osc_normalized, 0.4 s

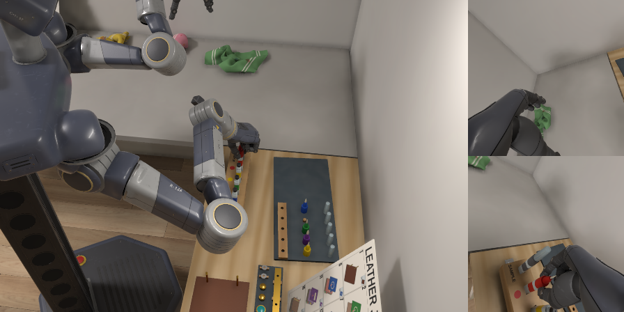R 486 -84 112, 0 0 -100, 99 15 0, 4, tips 12 33 125, 19 59 125, 6 45 70, -10 42 62, -22 41 56. L 478 263 381, 0 0 -100, -100 0 0, 96, tips 15 12 123, 21 -106 124, 4 -106 125, -13 -107 122, -28 -104 102. Base. Camera 97 -908 1041, 28 63 -72, 91 -40 0

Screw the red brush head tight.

[0.000, 0.000, 0.000, 0.000, 0.000, 0.000, 0.86, -0.014, -0.096, 0.024, -0.021, 0.101, 0.025, 0.000, 0.000, 0.000, 0.000, 0.000, 0.000, 0.000, 0.000, 0.000, 0.000, 0.000, 0.000, 0.000, 0.000, 0.000, -1.00, 0.000, 0.000, 0.000, 0.000, 0.000, 0.000, 0.000, 0.000, 0.000, 0.000, 0.000, 0.000, 0.000, 0.000, 0.000, 0.000, 0.000, 0.000]
